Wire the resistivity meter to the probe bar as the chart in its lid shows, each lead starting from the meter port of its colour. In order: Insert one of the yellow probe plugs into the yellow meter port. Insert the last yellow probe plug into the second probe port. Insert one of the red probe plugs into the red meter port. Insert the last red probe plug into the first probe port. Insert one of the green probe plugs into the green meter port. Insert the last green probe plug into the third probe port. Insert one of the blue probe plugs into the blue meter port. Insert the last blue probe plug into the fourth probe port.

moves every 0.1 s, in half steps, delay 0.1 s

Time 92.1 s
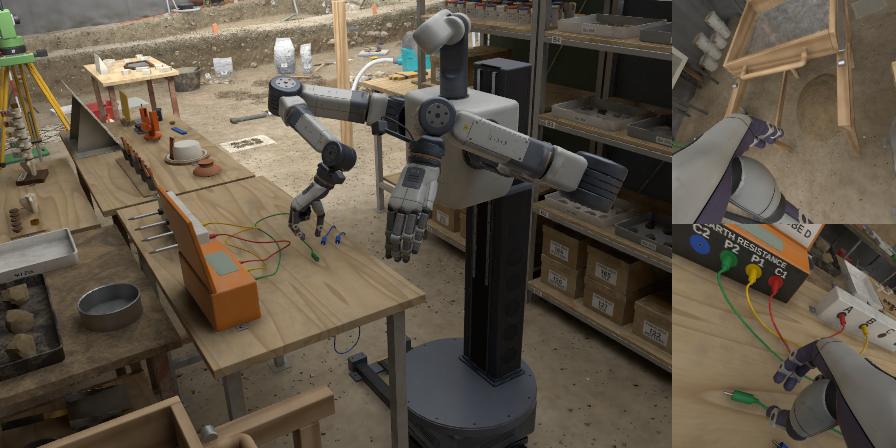C525 R472683632504600494403502477025t515527625i524567625m506567625r490540566l479540559e456607708 L525630515501599516547485587096t515512623i521394624m504394625r487393622l472396602e613612524

R518512484499480501500
R511506491499488501500
R506504497499494501500
R501502499
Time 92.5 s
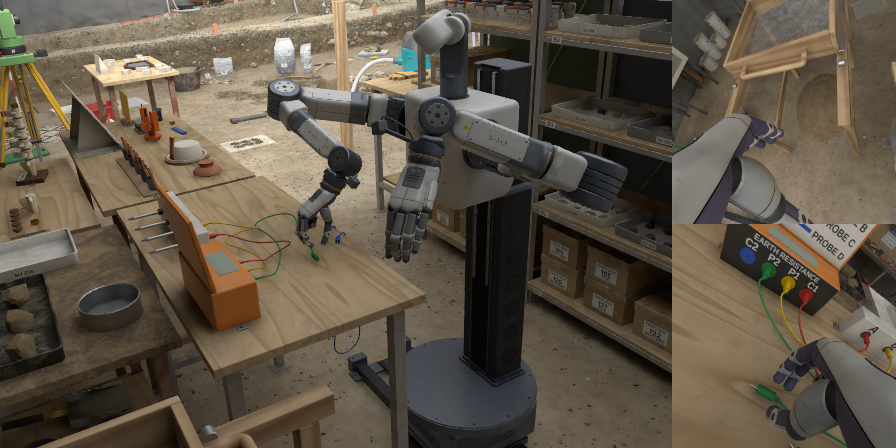C525 R476685629502600494407500463025t515527625i524567625m506567625r490540566l479540559e455609707 L525630516501599516548485587096t515512623i521394624m504394625r487393622l472396602e613612524

hold
hold
R487514496499498499500
R476530491
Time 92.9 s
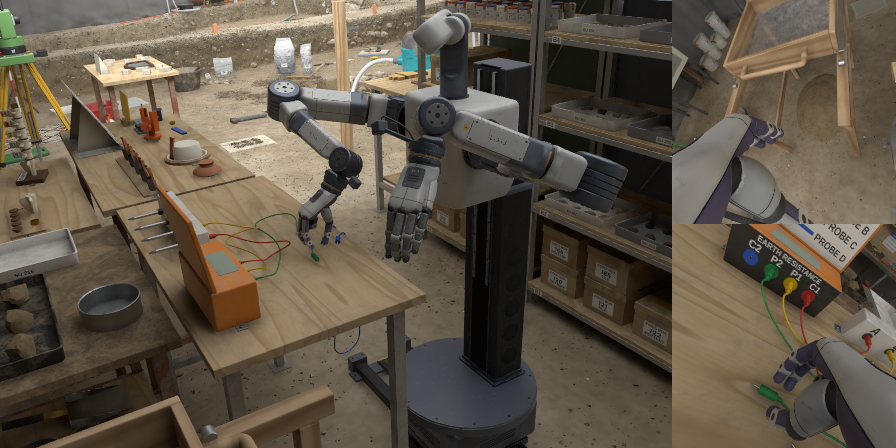C525 R475687629502600493407500462025t515527625i524567625m506567625r490540566l479540559e455609707 L525630516501599516548485587096t515512623i521394624m504394625r487393622l472396602e613612524

R481534493
R494530497
R501524499500500500500e498510490
R501516499
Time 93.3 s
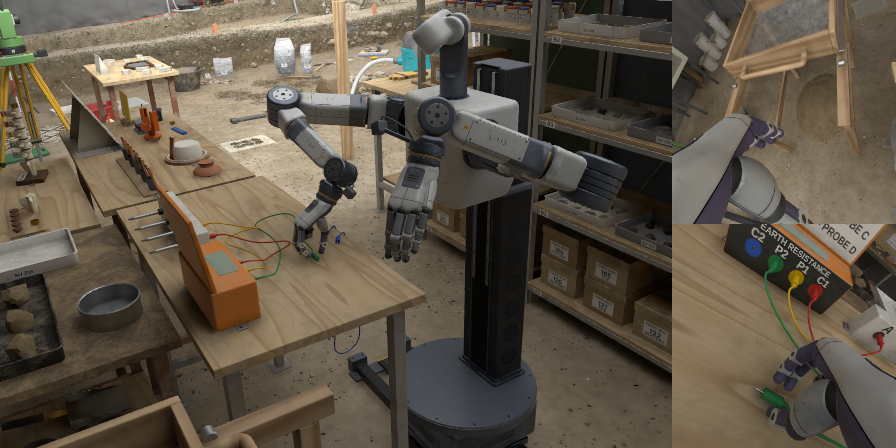C525 R473693628503600493408500462025t515527625i524567625m506567625r490540566l479540559e455614706 L525630516501599516548485587096t515512623i521394624m504394625r487393622l472396602e613612524

R500510500
R500508500
hold
hold
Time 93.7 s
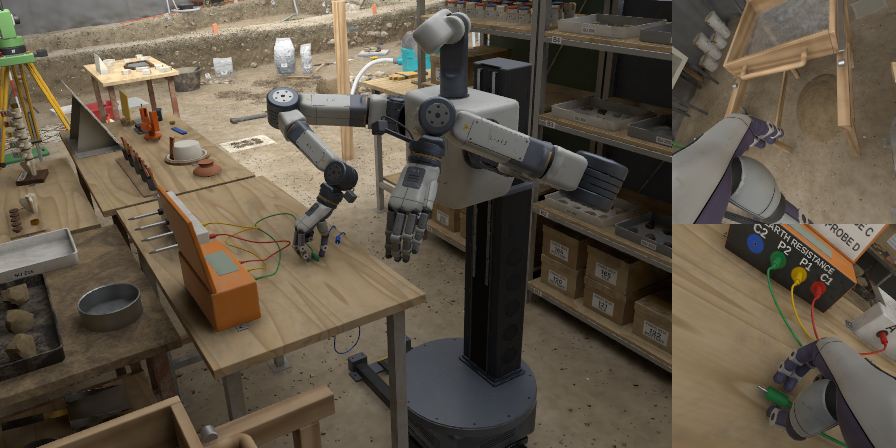C525 R473694627503600493408500462025t515527625i524567625m506566625r490540566l479540559e454614706 L525630516501599516548485587096t515512623i521394624m504394625r487393622l472396602e613612524

Rt500506500i500496501m500496501
hold
Ri500495500m500496500
Rt500505500i500493500m500495500
Rt500505500i500493500m500495500
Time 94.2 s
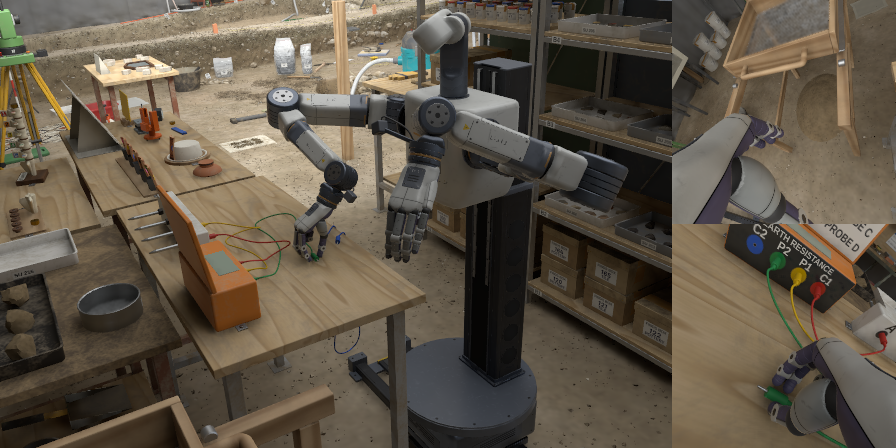C525 R473694627502600493408500462015t515532625i524562626m506562625r490540566l479540559e454614706 L525630516501599516548485587096t515512623i521394624m504394625r487393622l472396602e613612524

Rt500505500i500493500
Rt500506498i499496498m500498499
Rt501517494i498491496m500494497r500500498l500500499
Rt503527488i497487494m499489494r500500497l500500497
